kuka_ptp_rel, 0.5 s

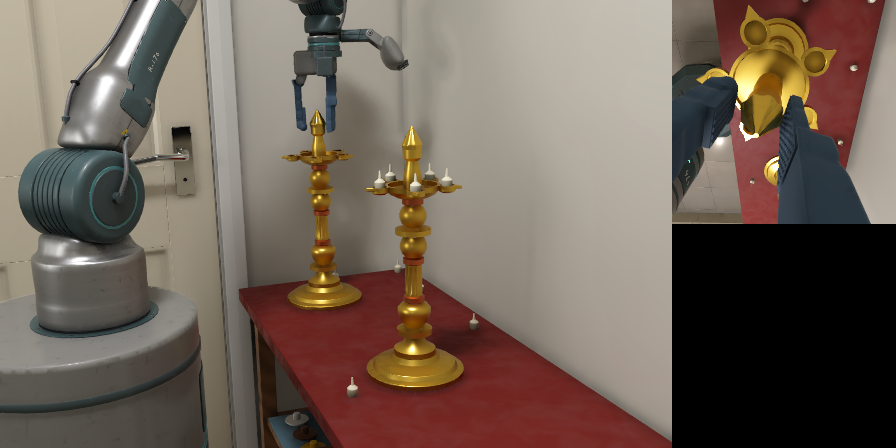R joints -36 31 72 0 77 146, 534 364 362, -1 0 -100, 94 -35 -1, 38. Torso joints 127. Base. Camera -44 -1101 520, 36 90 -22, 92 -38 -3

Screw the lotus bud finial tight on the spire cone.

PTP_REL {A1 -1.56, A2 0.71, A3 -1.22, A4 0.19, A5 0.13, A6 -61.46}
GRIP(38.3)
